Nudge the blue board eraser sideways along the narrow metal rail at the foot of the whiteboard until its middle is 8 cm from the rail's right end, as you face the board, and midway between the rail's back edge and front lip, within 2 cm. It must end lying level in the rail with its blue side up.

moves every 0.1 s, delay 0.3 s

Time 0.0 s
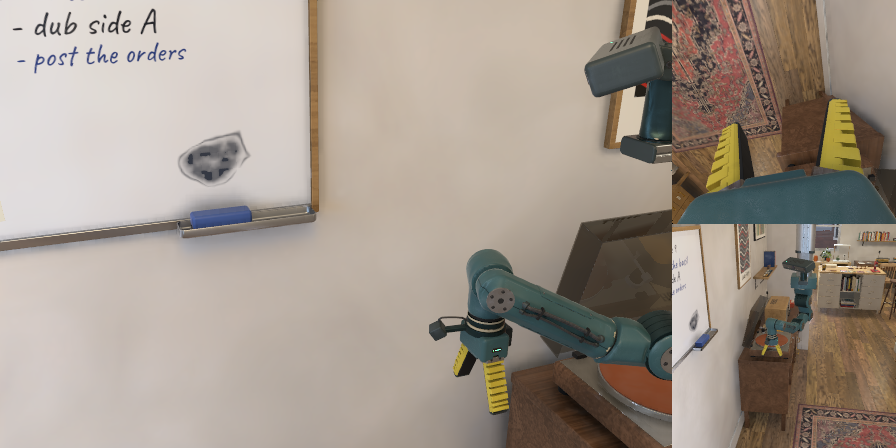C521 R563677510500600500466500594092e632642493

hold
B503500499
B511500497
B521500493
B532500490
B541500487
B549501485
B556502483
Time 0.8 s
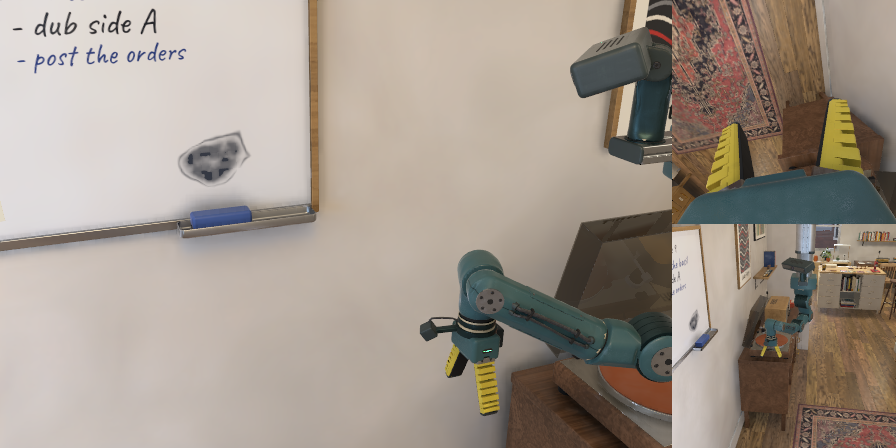C521 R559677510500600500467500594092e628642492

B561502481
B564503479
B565505479
B564506480
B562506480
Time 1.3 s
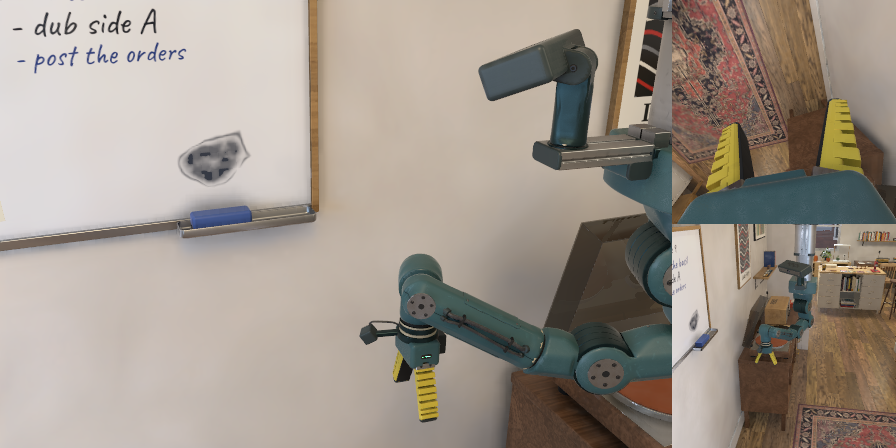C521 R530677505500600500473500596092e601642483

B559506481
B554507483
B547507485
B538506488
B529505491
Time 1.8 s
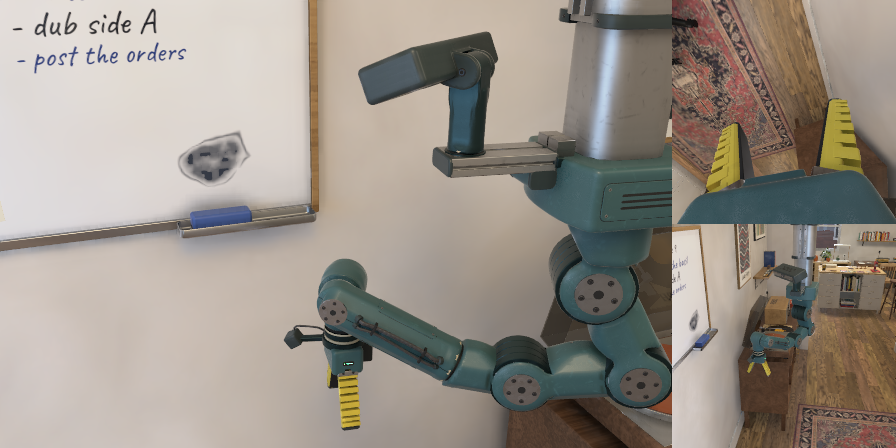C521 R499677500500600500481500598092e568642473

B519504494
B509502497
hold
hold
hold
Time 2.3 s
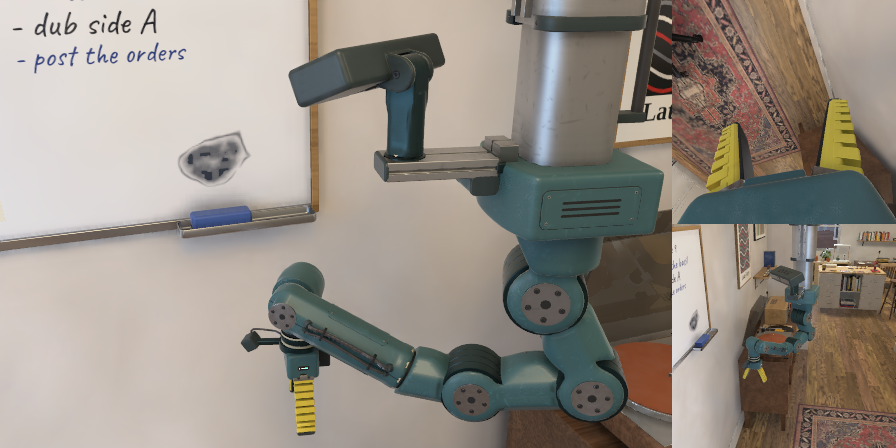C521 R484677497500600500484500599092e550642467

hold
R496495502502502501485
R491490504504504503470
R484482507507507506500
R480475510510509508464
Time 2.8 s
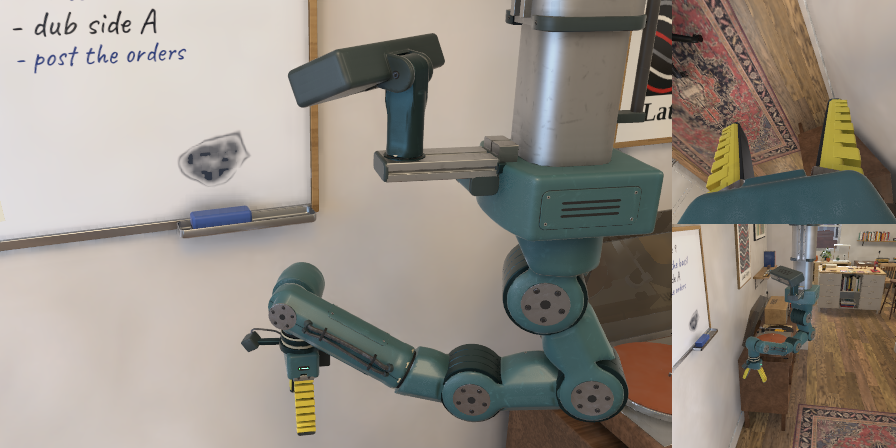C521 R485677497500600501485499599092e549642467

R477471512510511509500
R475470512510511510474
R474468512510511511500
R474466512509512511475
R474464513508512511500
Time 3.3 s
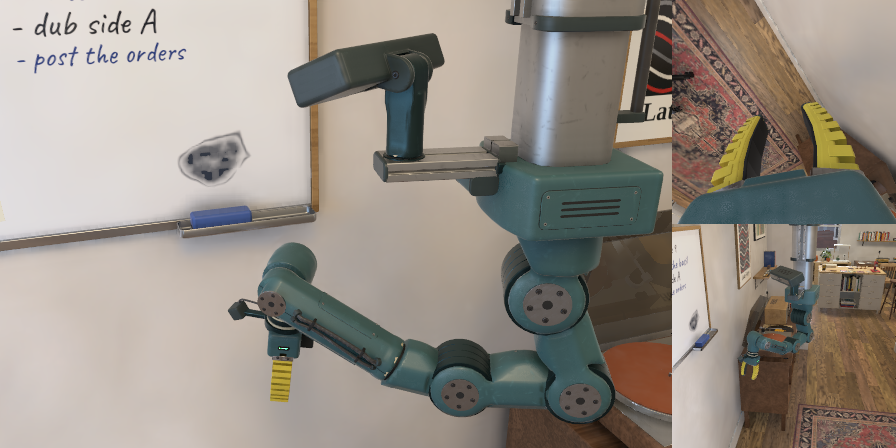C521 R474664502488598517502483599045e545639467

R474463513507512511475
R473461512506512512500
R472460513505513512500
R473458513504513512500
R473456513503512512500
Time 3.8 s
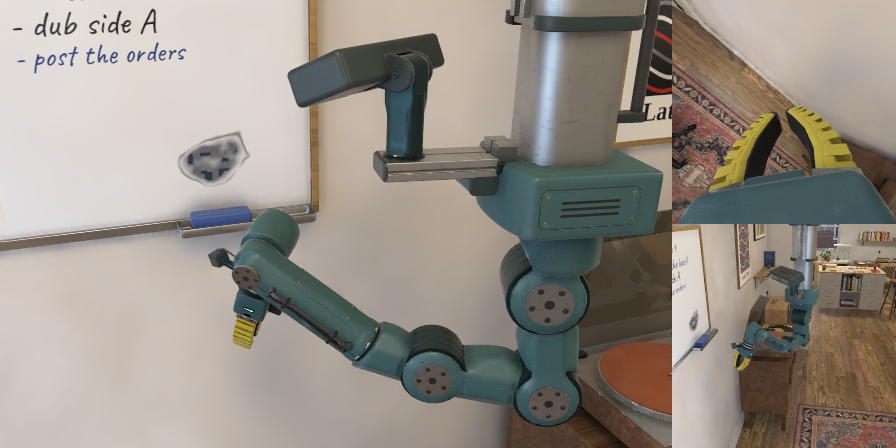C521 R460644509474590536529472591005e534634467

R473456513502512512500
R473456513502512512500
R475455512500512511500
R475455511499511511500e472471505
R475454512498511511500
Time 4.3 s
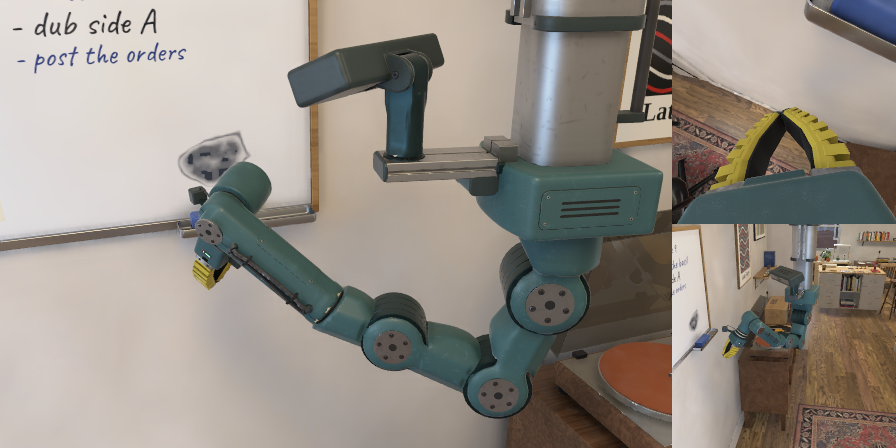C521 R444620516466581548556477579000e520621468

R477455511497511510500
R479457510497510509500
R482463508497509507500
R488475506497506505500
R493486503498503504500e494489502
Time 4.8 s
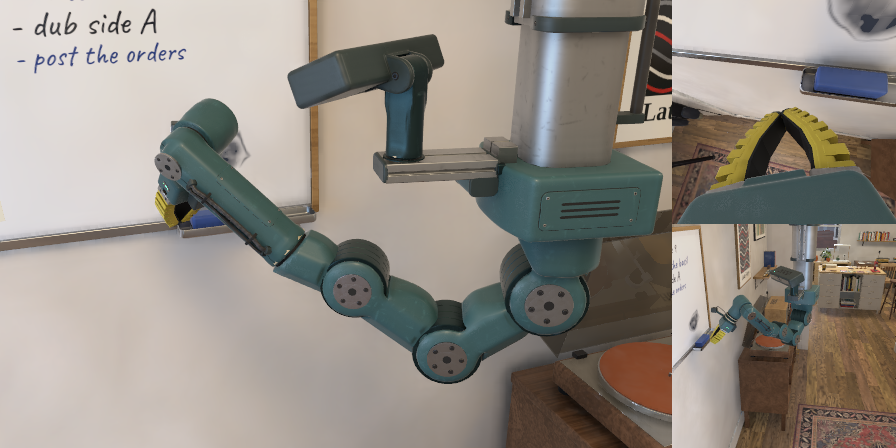C521 R432598522463576553574491566000e506601471

R496494501
R498497501500500501500
R499500501
hold
hold
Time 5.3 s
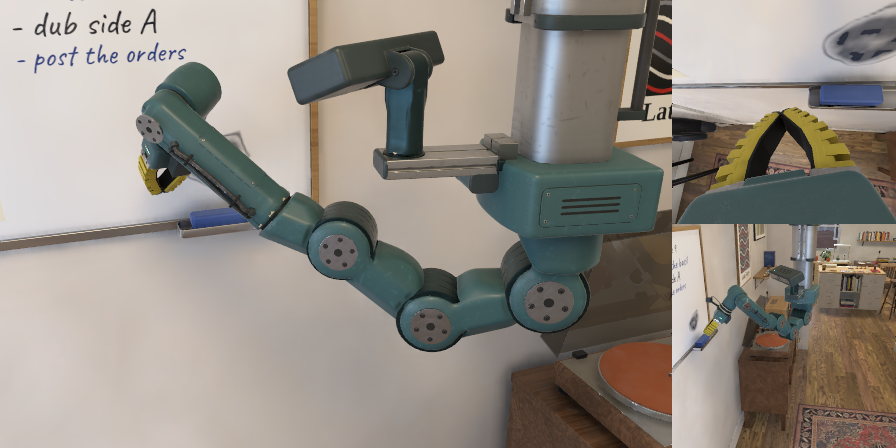C521 R426585524462576553581500558000e502587472

hold
R499503503
R498507506500501500500
R497514512
R496520518
R495525522500501500500
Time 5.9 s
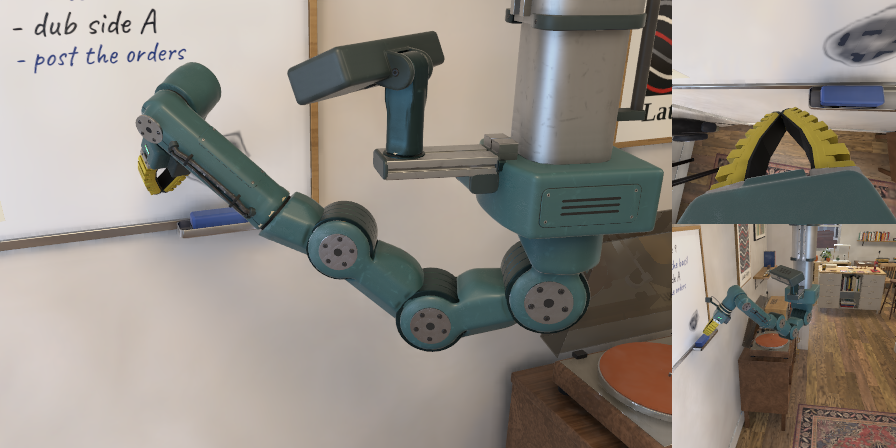C521 R426585525462576553581500559000e502588473

R494526524
R495523522
R498520519
R500516515501501501500
R502512513
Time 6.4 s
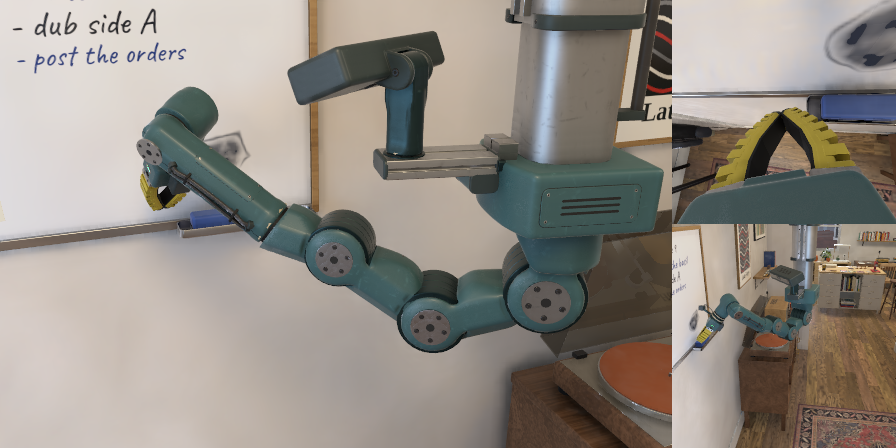C521 R423596535463576554582500557000e501593478

R505508510500500500500
R507505509
R510503507
R512501505
R512501504
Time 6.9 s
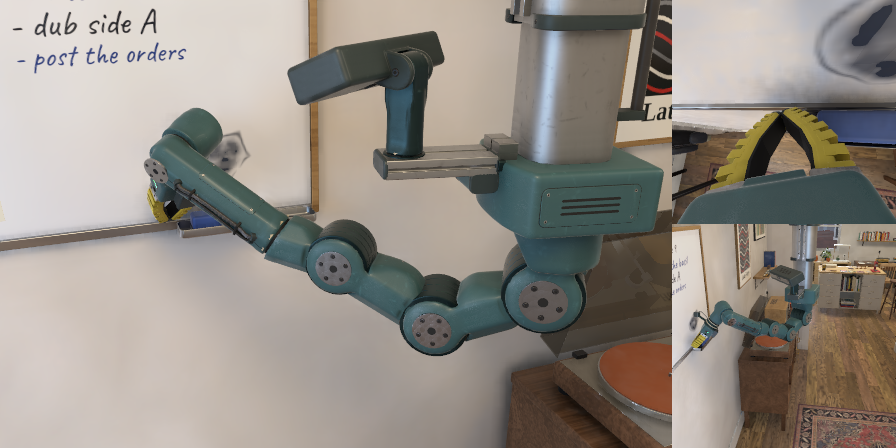C521 R424605543463575554583500556000e502598482

R513500505
R516500506
R518500506
R519500506
R520500507
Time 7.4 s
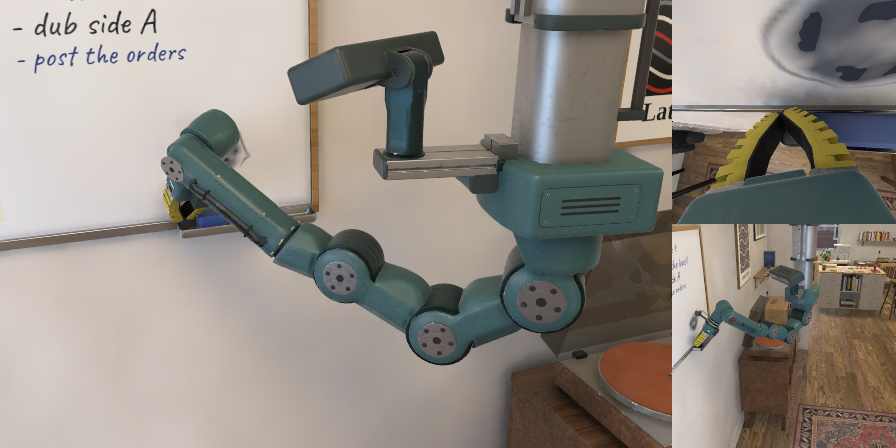C521 R430605547463575554583500557000e504603483

R520500507
R520500507
R519500507
R519500507
R515500506
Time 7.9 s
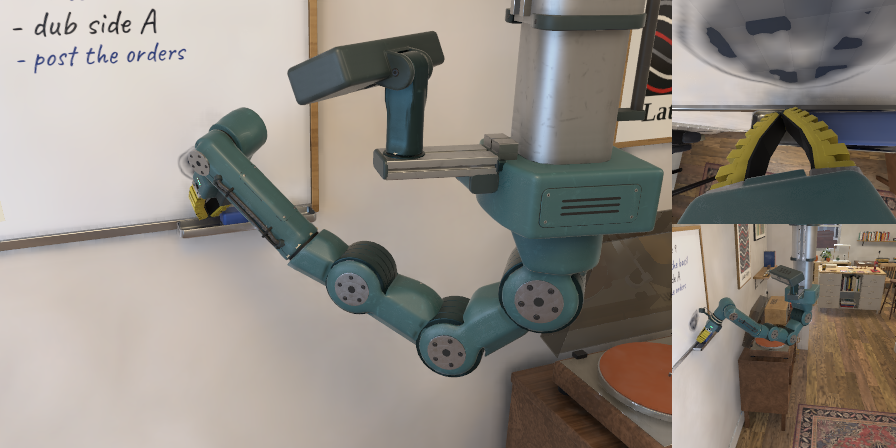C521 R441605550463575554582500557000e509608485

R510500504
R505500501
hold
hold
hold
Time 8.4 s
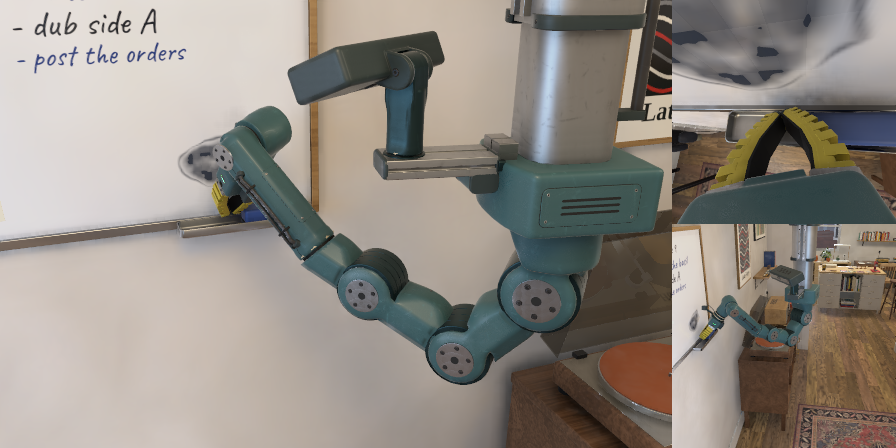C521 R449605553463575554583500557000e513612487

R499496498
R498491494500500500540
R498485485500500500540
R500480477500500500540
R503478470500500500540
R505479466500500500540
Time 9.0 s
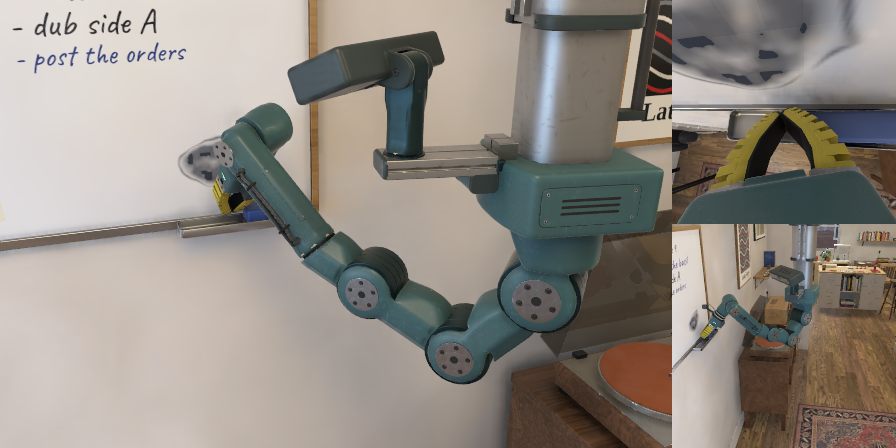C521 R450604553463575554583500556000e513611487

R506482467500500500540
R507484471500500500540
R506490479499500499529
R503495487
R501497494500500500500
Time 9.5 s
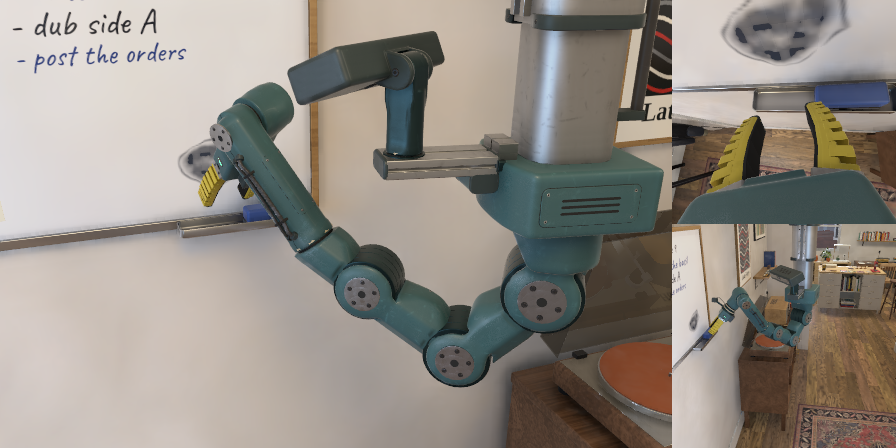C521 R451592536462575555582500557062e512607479

hold
hold
hold
hold
hold
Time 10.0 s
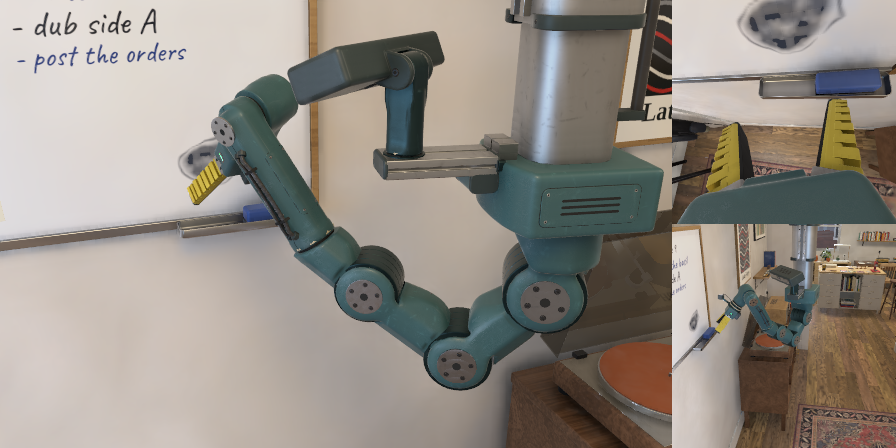C521 R453589530463575554582500557092e511606476

hold
hold
hold
hold
hold
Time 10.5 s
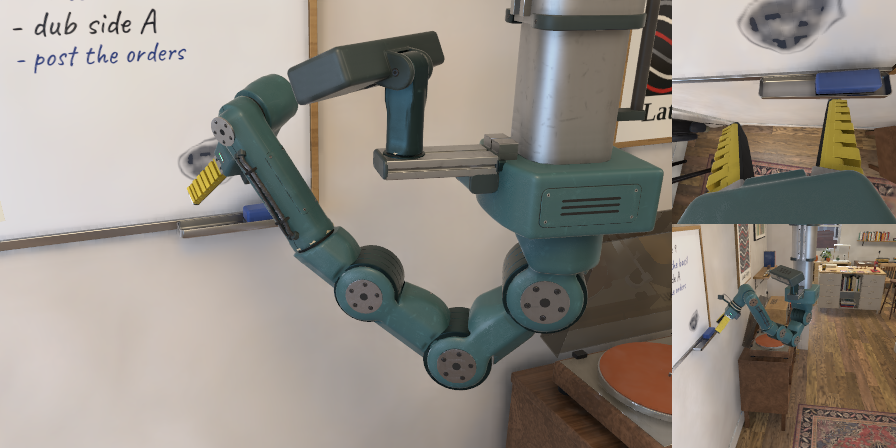C521 R453589530463575554582500557092e511606476

hold
hold
hold
hold
hold
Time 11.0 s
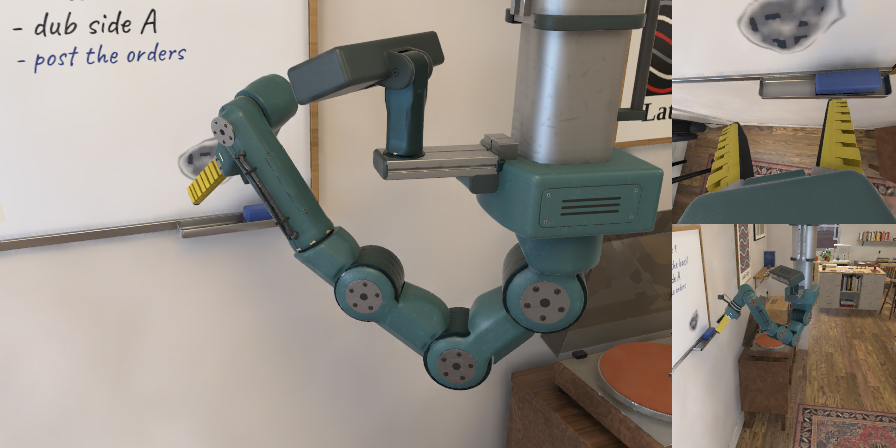C521 R453589530463575554582500557092e511606476

done
